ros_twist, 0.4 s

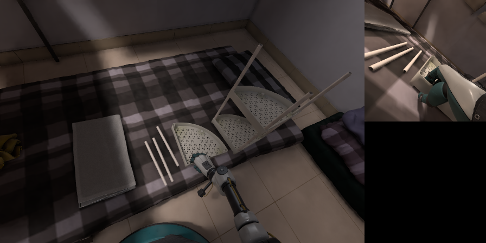R 497 -276 147, 30 9 -95, 91 28 31, 17, tips 15 29 124, 21 59 126, 4 62 125, -12 62 122, -28 65 109. Base. Head -17 32. Camera 314 -29 1018, 44 -25 -86, -26 -96 15

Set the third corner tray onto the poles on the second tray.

twist: {linear: {x: 0.000, y: 0.000, z: 0.000}, angular: {x: 0.00, y: 0.00, z: 0.00}}
gripper: {position: 0.001}
thumb: {thumb_x: 0.000, thumb_y: 0.016, thumb_z: 0.000}
index: {index_x: 0.000, index_y: -0.015, index_z: -0.001}
middle: {middle_x: 0.000, middle_y: -0.016, middle_z: 0.000}
ring: {ring_x: 0.000, ring_y: -0.019, ring_z: 0.000}
little: {little_x: 0.002, little_y: -0.020, little_z: 0.000}
cmd_vel: {linear: {x: 0.000, y: 0.000}, angular: {z: 0.000}}
head: {pan: 0.00, tilt: 0.00}
